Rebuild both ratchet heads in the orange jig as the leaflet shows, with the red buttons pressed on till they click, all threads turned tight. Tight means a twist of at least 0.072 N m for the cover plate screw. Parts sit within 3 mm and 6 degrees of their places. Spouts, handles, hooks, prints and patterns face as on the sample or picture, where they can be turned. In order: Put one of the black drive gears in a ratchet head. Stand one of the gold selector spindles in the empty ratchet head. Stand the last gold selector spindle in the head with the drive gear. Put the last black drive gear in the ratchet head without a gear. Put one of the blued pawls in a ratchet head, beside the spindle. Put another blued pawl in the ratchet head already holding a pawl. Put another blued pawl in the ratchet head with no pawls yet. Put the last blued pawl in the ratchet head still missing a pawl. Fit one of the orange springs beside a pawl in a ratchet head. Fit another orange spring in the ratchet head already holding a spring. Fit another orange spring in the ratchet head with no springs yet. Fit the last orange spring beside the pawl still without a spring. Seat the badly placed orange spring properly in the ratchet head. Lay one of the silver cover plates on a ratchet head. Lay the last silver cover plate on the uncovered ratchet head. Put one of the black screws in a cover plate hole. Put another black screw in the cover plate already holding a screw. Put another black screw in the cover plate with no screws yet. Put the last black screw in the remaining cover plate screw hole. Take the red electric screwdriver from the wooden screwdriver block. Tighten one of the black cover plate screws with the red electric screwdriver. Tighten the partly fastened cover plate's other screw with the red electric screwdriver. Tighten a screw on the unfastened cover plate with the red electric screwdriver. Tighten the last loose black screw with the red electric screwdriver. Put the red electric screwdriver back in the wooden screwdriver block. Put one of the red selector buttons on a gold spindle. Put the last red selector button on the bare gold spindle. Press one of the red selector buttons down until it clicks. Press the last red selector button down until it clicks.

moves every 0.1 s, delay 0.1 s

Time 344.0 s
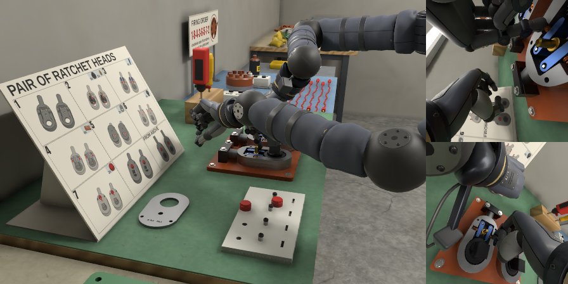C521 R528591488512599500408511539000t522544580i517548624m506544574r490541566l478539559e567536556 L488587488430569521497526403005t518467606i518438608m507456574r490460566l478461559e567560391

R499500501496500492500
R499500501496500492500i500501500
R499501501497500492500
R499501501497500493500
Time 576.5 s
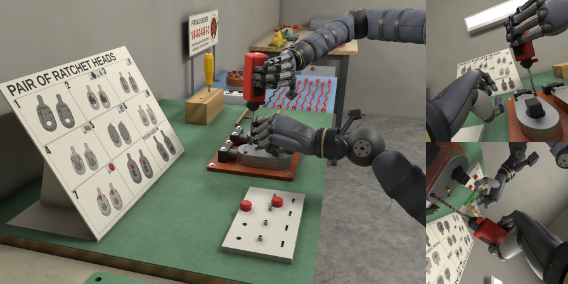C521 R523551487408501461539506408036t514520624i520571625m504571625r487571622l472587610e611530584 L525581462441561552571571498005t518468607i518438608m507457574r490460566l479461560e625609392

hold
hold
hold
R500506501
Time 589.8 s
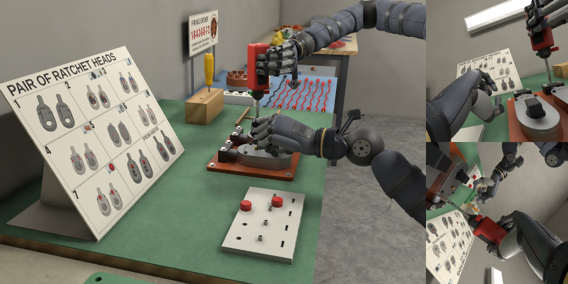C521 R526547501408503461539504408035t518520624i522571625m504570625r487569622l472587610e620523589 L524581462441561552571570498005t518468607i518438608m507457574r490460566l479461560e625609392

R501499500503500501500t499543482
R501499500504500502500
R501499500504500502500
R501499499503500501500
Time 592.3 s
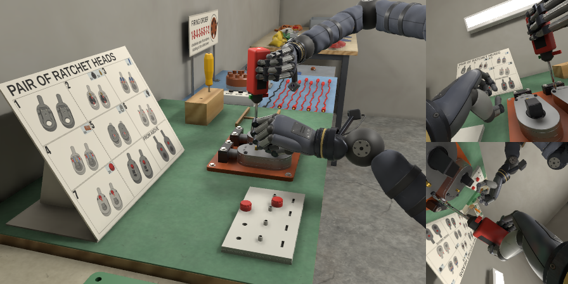C521 R526550501408504461539506408036t516521624i522571625m505571625r488571622l472587610e620524589 L524581462441561552571570498005t518468607i518438608m507457574r490460566l479461560e625609392

R501500499
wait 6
R500500500
hold
hold
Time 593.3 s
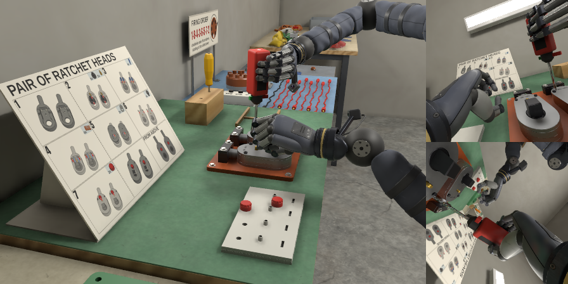C521 R526551501408504461539506408036t515521624i522571625m505571626r488571622l472587610e620524589 L524581462441561552571570498005t518468607i518438608m507457574r490460566l479461560e625609392

hold
R501500500
R501501500
hold
R500501500
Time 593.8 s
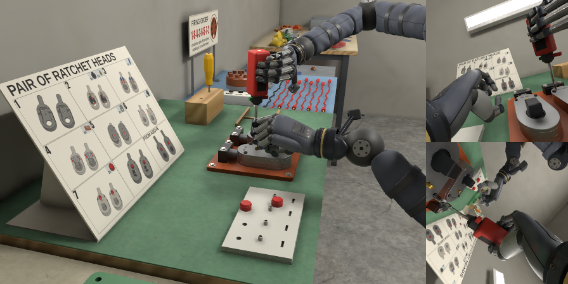C521 R526551501408503461539506408036t515521624i522571625m504571626r488571622l472587610e620524589 L524581462441561552571571498005t518468607i518438608m507457574r490460566l479461560e625609392

hold
R500501500
hold
hold
hold
Rt502542483m500488496r500493498
R500501500
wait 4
R500502500
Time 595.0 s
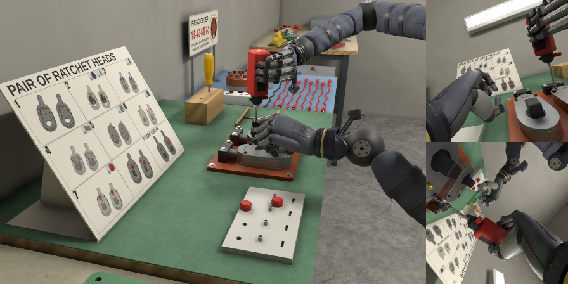C521 R526551501408503461539506408036t515521624i522571625m504571626r488571622l472587610e620524589 L524581462441561552571571498005t518468607i518438608m507457574r490460566l479461560e625609392

hold
hold
hold
hold
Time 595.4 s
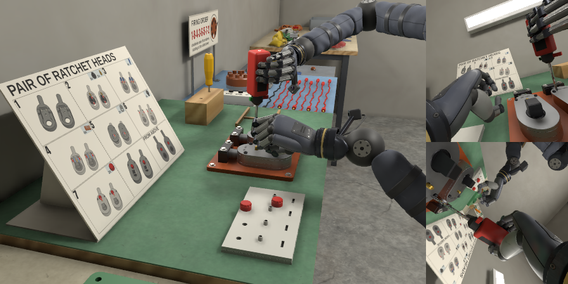C521 R526551501408503461539506408036t514521624i522571625m504571626r488571622l472587610e620525589 L524581462441561552571571498005t518468607i518438608m507457574r490460566l479461560e625609392

Rt504542483
hold
hold
hold
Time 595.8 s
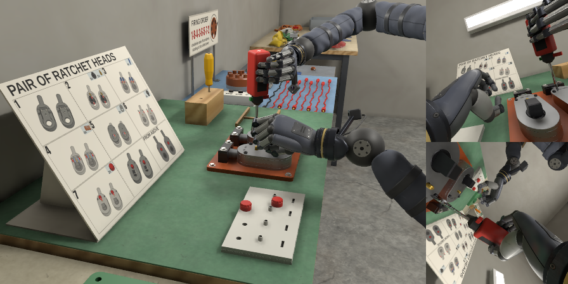C521 R526551501408503461539506408036t514521624i522571625m504571626r488571622l472587610e620524589 L524581462441561552571571498005t518468607i518438608m507457574r490460566l479461560e625609392

hold
R500503501
hold
R500504501
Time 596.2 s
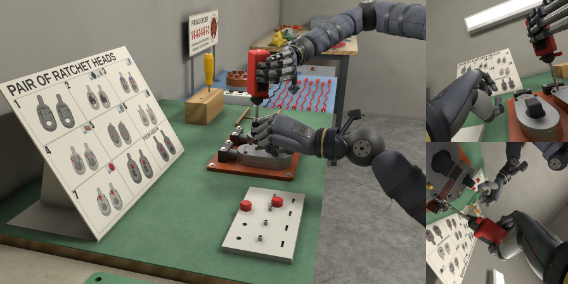C521 R526551501408503461539506408036t514521624i522571625m504571626r488571622l472587610e620525589 L524581462441561552571571498005t518468607i518438608m507457574r490460566l479461560e625609392

hold
R499504501
hold
hold
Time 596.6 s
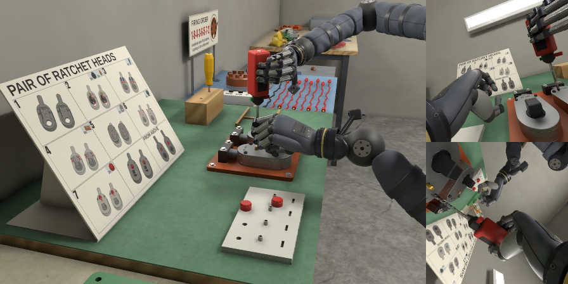C521 R526551501408503461539506408036t514521624i521571625m504571626r487571622l472587610e620525589 L524581462441561552571571498005t518468607i518438608m507457574r490460566l479461560e625609392

hold
hold
Rt505542483i499475492
hold
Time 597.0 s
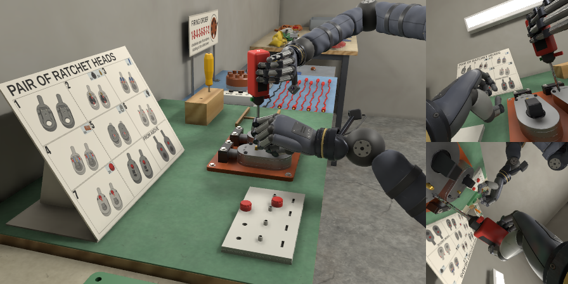C521 R526551501408503461539506408036t515521624i521571625m504571626r487571622l472587610e620525589 L525581462441561552571571498005t518468607i518438608m507457574r490460566l479461560e625609392

R500505501
R500506501
R499506501
hold
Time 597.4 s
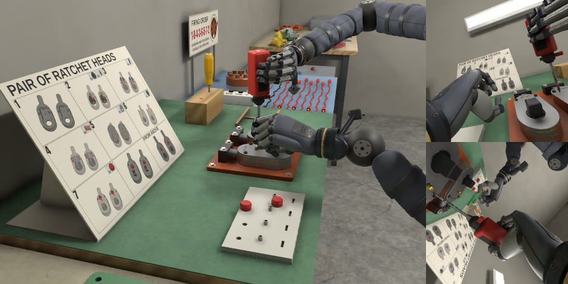C521 R526551501408503461539506408036t515521624i521571625m504571626r487571622l472587610e620525589 L525581462441561552571571498005t518468607i518438608m507457574r490460566l479461560e625609392

hold
hold
hold
hold
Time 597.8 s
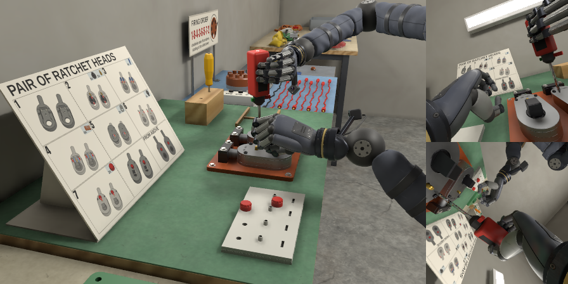C521 R526551501408503461539505408036t515521624i521571625m504571626r487571622l472587610e620525589 L525581462441561552571571498005t518468607i518438608m507457574r490460566l479461560e625609392

hold
hold
R500505502
R500503502
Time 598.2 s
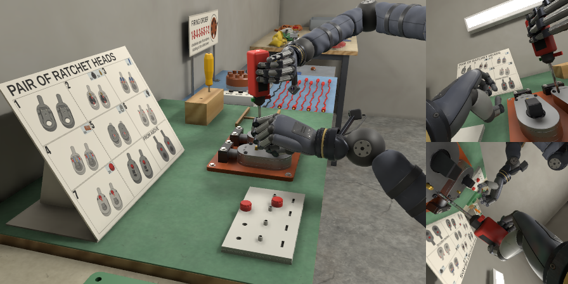C521 R526551501408503461539505408036t516521624i521572625m504571626r487570622l472587610e620525589 L525581462441561552571571498005t518468607i518438608m507457574r490460566l479461560e625609392

R499499502
R499495501
R499490500
R500487500
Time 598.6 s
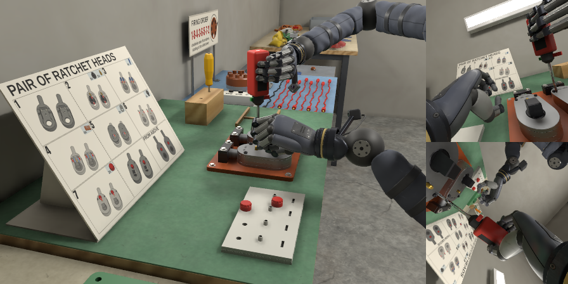C521 R525550501408504462539505408036t518521624i521571625m504571625r488570621l472587610e620523589 L524582462441561552571570498005t518468607i518438608m507457574r490460566l479461560e625609392

R501489499e501490500
R501493499t500542482r500495499
hold
hold
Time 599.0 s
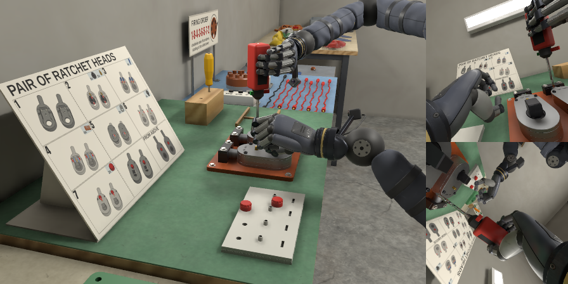C521 R526547501408504461539506408036t517521624i521571625m504571625r488570621l472587610e620521589 L524581462441561552571571498005t518468607i518438608m507457574r490460566l479461560e625609392

R500499500
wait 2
R501499500501500501500
R501500500501500502500
hold
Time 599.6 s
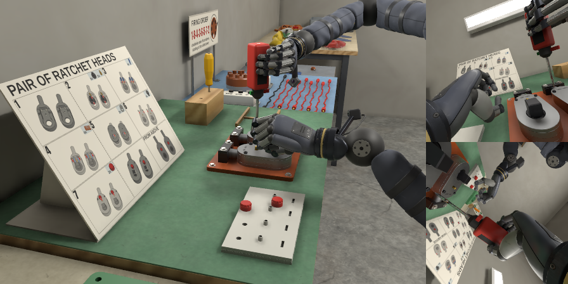C521 R526547501408503461539507408036t517521624i521571625m504571625r488570622l472587610e621521589 L524581462441561552571570498005t518468607i518438608m507457574r490460566l479461560e625609392

R501500500501500501500t499542483i499474491m501488496
hold
hold
hold
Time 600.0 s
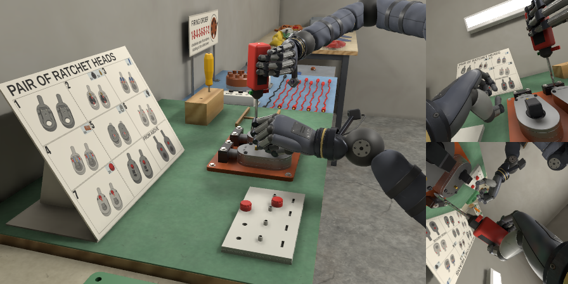C521 R526547501408502461539508408036t516521624i521571625m505571625r488570622l472587610e621521589 L524581462441561552571570498005t518468607i518438608m507457574r490460566l479461560e625609392

hold
R501500499
R501500498
R501500497
hold
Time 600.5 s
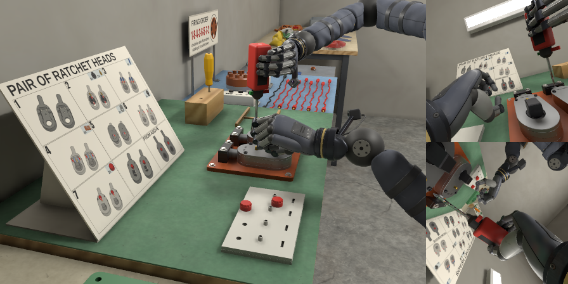C521 R526547501408502461539508408036t516521624i521571625m505571625r488570622l472587610e620521589 L524581462441561552571570498005t518468607i518438608m507457574r490460566l479461560e625609392

hold
hold
R500500501499500500500
R500501502498500500500
R499502502498500500500
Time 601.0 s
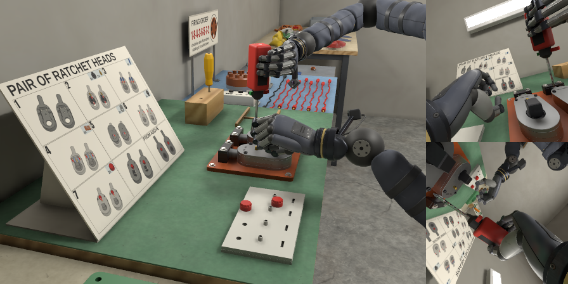C521 R526547501408502461539507408036t516521624i521571625m505571625r488570622l472587610e621523589 L524581462441561552571570498005t518468607i518438608m507457574r490460566l479461560e625609392

R500502502498500499500
R500504501
R500505500
R500505500
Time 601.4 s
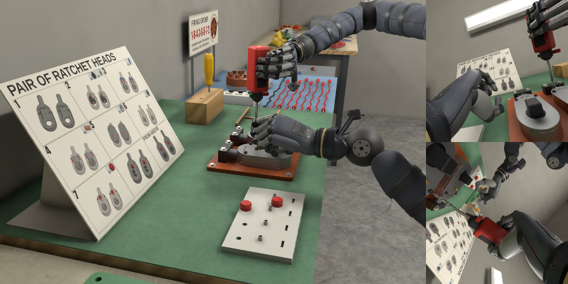C521 R526549501408502461539505408036t516521624i521571625m505571625r488571622l472587610e620524589 L524581462441561552571570498005t518468607i518438608m507457574r490460566l479461560e625609392

R500503500
hold
R501501500
hold
hold
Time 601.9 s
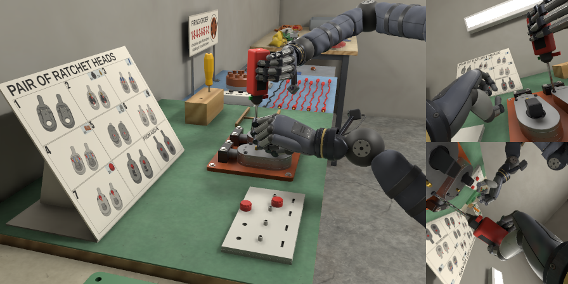C521 R526550501408501461539505408036t516521624i521571625m505571625r488570622l472587610e620525589 L524581462441561552571571498005t518468607i518438608m507457574r490460566l479461560e625609392

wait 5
R500501500
hold
hold
hold
R500502500
hold
R500503500
hold
hold
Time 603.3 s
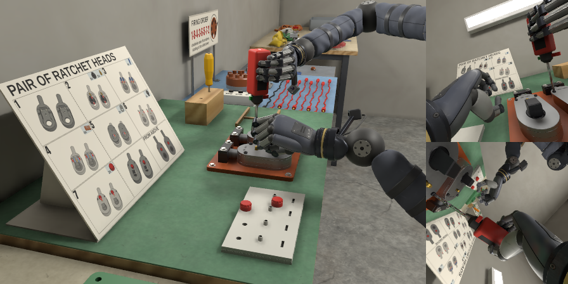C521 R526551501408501461539505408036t515521624i521571625m504571625r487571622l472587610e620526589 L524581462441561552571571498005t518468607i518438608m507457574r490460566l479461560e625609392

R499503501
hold
R500503501
hold
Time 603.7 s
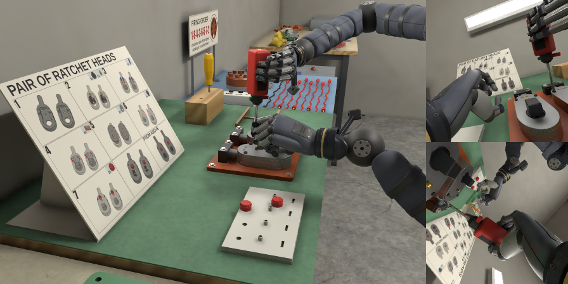C521 R526551501408501461539505408036t515521624i521571625m504571625r487571622l472587610e620526589 L524581462441561552571571498005t518468607i518438608m507457574r490460566l479461560e625609392

hold
hold
R499503501
hold
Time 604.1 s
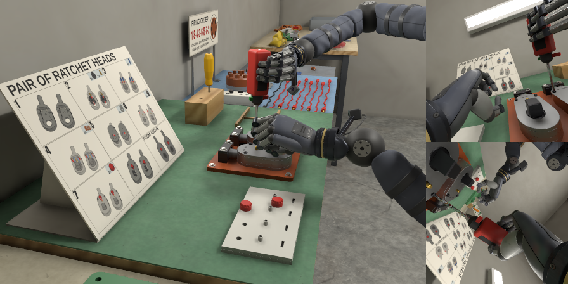C521 R526551501408501461539505408036t515521624i521571625m504571625r487571622l472587610e620526589 L524581462441561552571571498005t518468607i518438608m507457574r490460566l479461560e625609392

hold
hold
hold
R499503503i499475492m500488496r501495500
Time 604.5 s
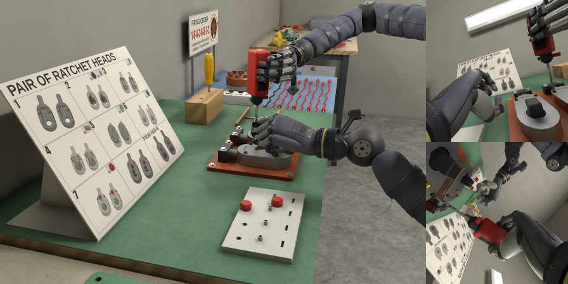C521 R526551500409501460540505409036t515520624i521571625m504571625r487570621l472587610e620526589 L524581462441561552571571498005t518468607i518438608m507457574r490460566l479461560e625609392

hold
hold
R499503503
hold
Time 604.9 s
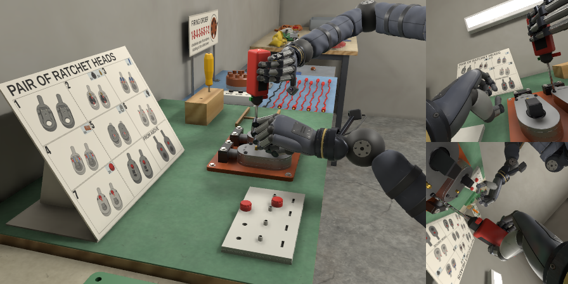C521 R526551501409501459541505409036t515520624i520570625m504570625r488570622l472587610e620525589 L524581462441561552571571498005t518468607i518438608m507457574r490460566l479461560e625609392

hold
hold
R499504503
R499505503
R499506502
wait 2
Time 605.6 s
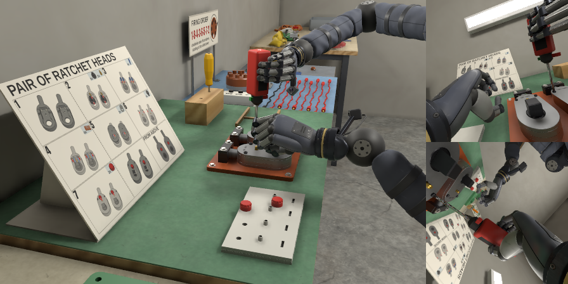C521 R526551501409501459541505409036t514519624i520570625m503570625r488570622l472587610e620526589 L525581462441561552571571498005t518468607i518438608m507457574r490460566l479461560e625609392

hold
hold
R499503502t503544482i500476492m501489497r500494499
R499500503
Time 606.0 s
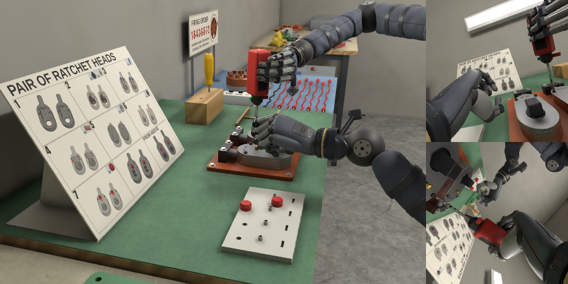C521 R526551501408501460540505409036t514520624i520570625m503570625r488570622l472587610e620526589 L525581462441561552571571498005t518468607i518438608m507457574r490460566l479461560e625609392

R499499503501500500500
R499499503501498500500
R499498502501497500500
R499498501500496500500
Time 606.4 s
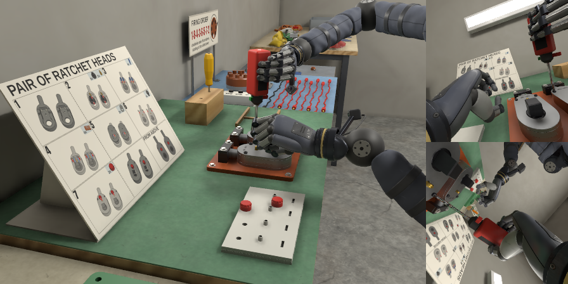C521 R526551501410502456544505411036t515520624i520570625m504570625r488569622l472587610e619524589 L524581462441561552571571498005t518468607i518438608m507457574r490460566l479461560e625609392

R499497500500495500500
R500496500500495501500
R501494500
R501493500501499500500
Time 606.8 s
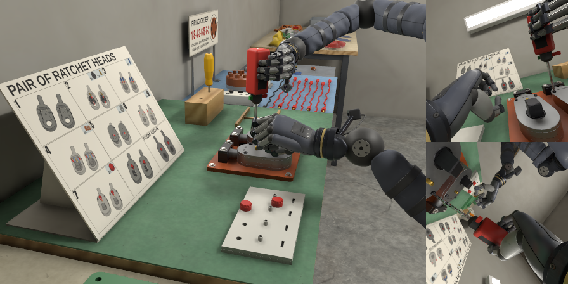C521 R526550501413501451549505413036t515520624i520571625m504570625r488570622l472587610e618522588 L524581462441561552571570498005t518468607i518438608m507457574r490460566l479461560e625609392

hold
hold
hold
hold
R503498502
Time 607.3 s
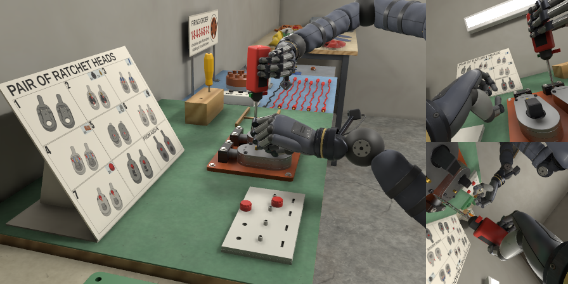C521 R526549501413502451549506413036t515520624i520571625m504570625r488570622l472587610e618521588 L524581462441561552571570498005t518468607i518438608m507457574r490460566l479461560e625609392

R506497505500501500500
R509495513500504500500e514495506
R511494521500506499500
R510494525500507499500
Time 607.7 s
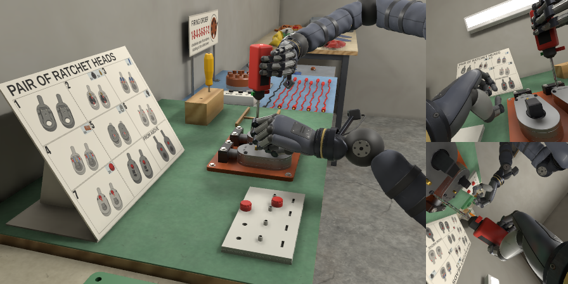C521 R528548505411502454546505411036t515520624i520571625m504570625r488570622l472587610e624519591 L524582462441561552571570498005t518468607i518438608m507457574r490460566l479461560e625609392

R506496524501506499500
R501497517501504500500
R499499509
R499500503500501500500
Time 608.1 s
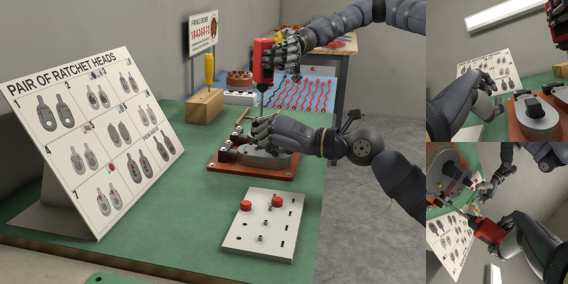C521 R530546514408503461539506408036t515520624i520571625m504570625r488570622l472587610e630519593 L524581462441561552571571498005t518468607i518438608m507457574r490460566l479461560e625609392

hold
hold
hold
R500501500
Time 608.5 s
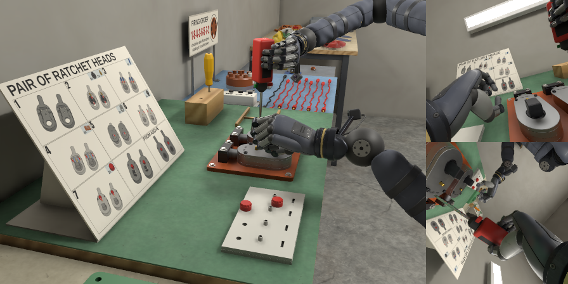C521 R530546515408503461539506408036t515520624i520571625m504570625r488570622l472587610e631519593 L524581462441561552571571498005t518468607i518438608m507457574r490460566l479461560e625609392

R500503500
R501504499t500543482r500493499
R501504499
R501504499
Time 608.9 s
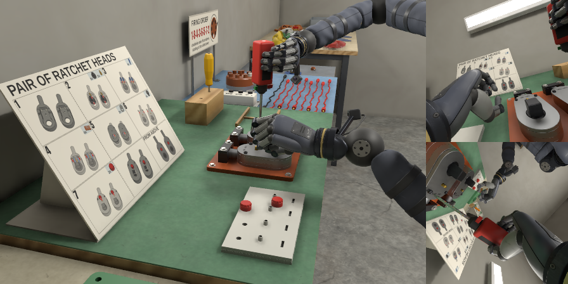C521 R530548515408503461539506408036t515520624i520570625m504571625r487570623l472587610e630520593 L524581462441561552571570498005t518468607i518438608m507457574r490460566l479461560e625609392

R500505500
R500505500
R500505500r500491498
hold
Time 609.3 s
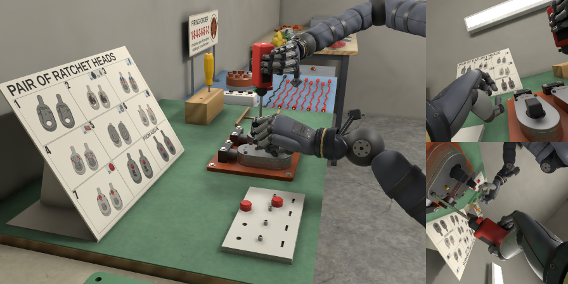C521 R530550514408502461539506408036t513520624i520571625m504571625r487570623l472587610e630521593 L524581462441561552571571498005t518468607i518438608m507457574r490460566l479461560e625609392

R500505500
hold
hold
hold
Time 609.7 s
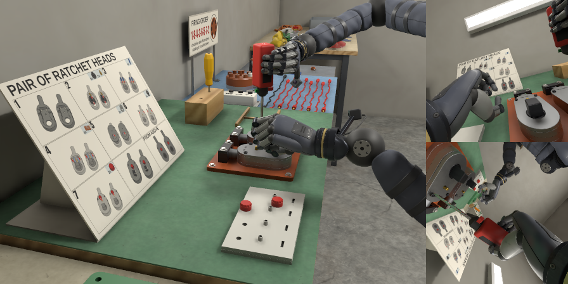C521 R530550514408502461539505408036t514520624i519571625m503571625r486570623l472587610e630521593 L524581462441561552571571498005t518468607i518438608m507457574r490460566l479461560e625609392

hold
hold
hold
R500505502
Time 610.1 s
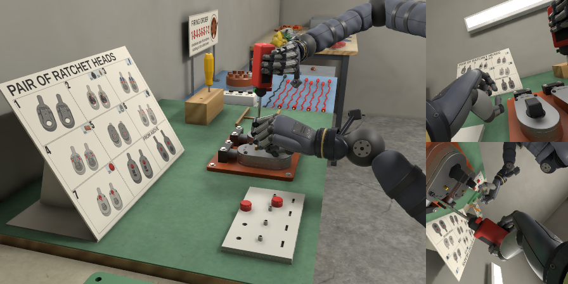C521 R530550514408502461539505408036t513520624i519571625m503571625r486570623l472587610e630522593 L524581462441561552571571498005t518468607i518438608m507457574r490460566l479461560e625609392

Rt504543483i501476492
hold
hold
R500505501
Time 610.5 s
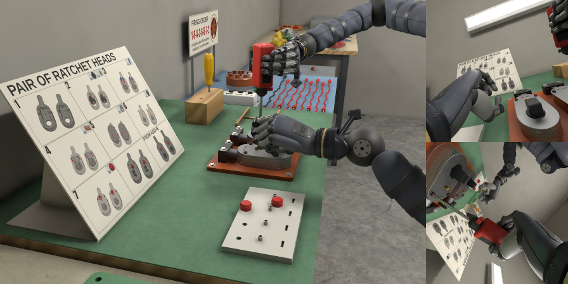C521 R530550514408502461539506408036t514520624i521571625m503571625r487570623l472587610e630522593 L524581462441561552571571498005t518468607i518438608m507457574r490460566l479461560e625609392

hold
hold
hold
hold
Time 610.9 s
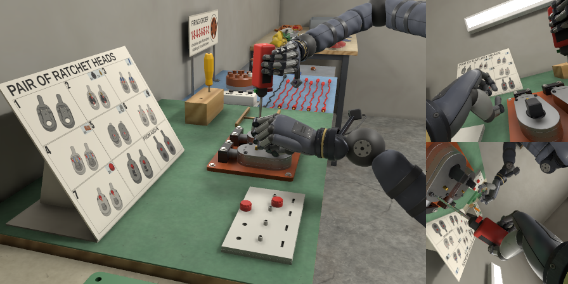C521 R530550514408502461539505408036t514520624i521571625m503571625r487570623l472587610e630522593 L524581462441561552571571498005t518468607i518438608m507457574r490460566l479461560e625609392

hold
hold
R500505501
Rt504543482r501490497
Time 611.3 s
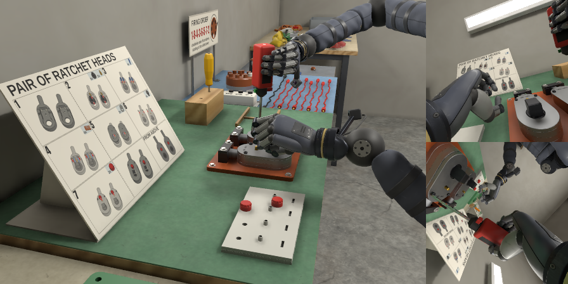C521 R530550514408502461539506408036t514520624i521571625m504571625r487570623l472587610e630522593 L524581462441561552571571498005t518468607i518438608m507457574r490460566l479461560e625609392

hold
hold
hold
hold
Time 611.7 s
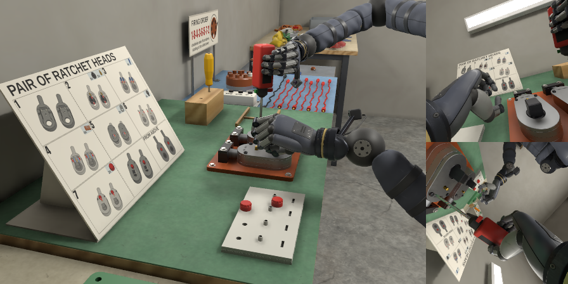C521 R530550514408502461539505408036t515520624i521571625m504571625r487569622l472587610e630522593 L524581462441561552571571498005t518468607i518438608m507457574r490460566l479461560e625609392

R500506501
R500506501
hold
hold
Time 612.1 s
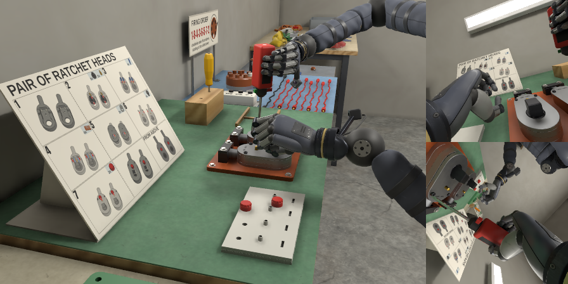C521 R530550514408502461539506408036t514520624i521571625m504571625r487570623l472587610e630522593 L524581462441561552571571498005t518468607i518438608m507457574r490460566l479461560e625609392

hold
hold
R499506502
hold
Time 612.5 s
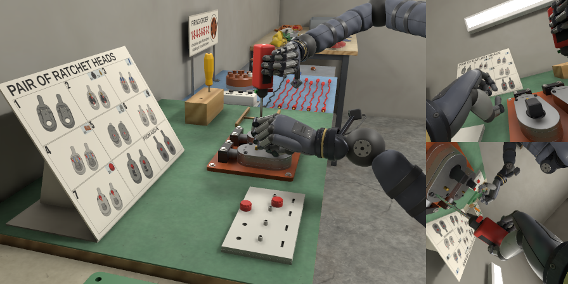C521 R530550514408502461539505408036t515520624i521571625m504571625r487569622l472587610e630522593 L525581462441561552571571498005t518468607i518438608m507457574r490460566l479461560e625609392

hold
R500506501
hold
hold
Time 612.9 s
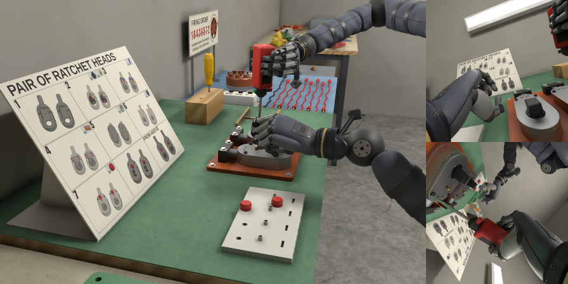C521 R530550514408502461539506408036t514520624i521571625m504571625r487570623l472587610e630522593 L524581462441561552571571498005t518468607i518438608m507457574r490460566l479461560e625609392

Rt505543483r501491497
hold
hold
hold
